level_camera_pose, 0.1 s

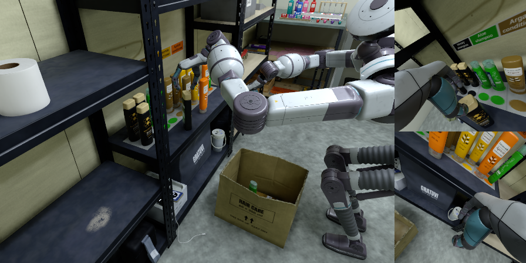R 334 761 1444, 13 99 -7, -87 15 46, 51, tips 21 22 153, 30 93 155, 6 94 155. L -59 502 1156, -17 98 -5, 95 18 27, 52, tips 21 -22 154, 30 -94 155, 6 -94 155. Base. Camera 1339, 0 55 83, 100 0 0
R584690611513599493413515546051t500500500i500500500m500500500 L485625539483598495595518527052t500500500i500500500m500500500 B500500500

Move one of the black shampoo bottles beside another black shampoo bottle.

L486625539483598495594518529053
